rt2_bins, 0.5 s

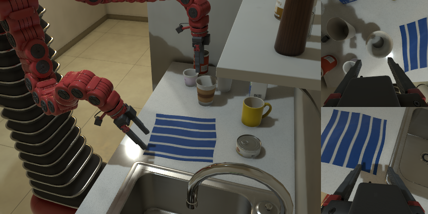R 592 -259 981, 53 15 -83, 26 -97 0, 68. L 696 128 1081, 6 0 -100, 1 -100 0, 68. Camera 931 -994 1703, -28 76 -59, 95 32 -4

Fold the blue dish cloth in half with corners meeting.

0 129 127 123 128 126 126 70 126 88 137 128 101 128 70
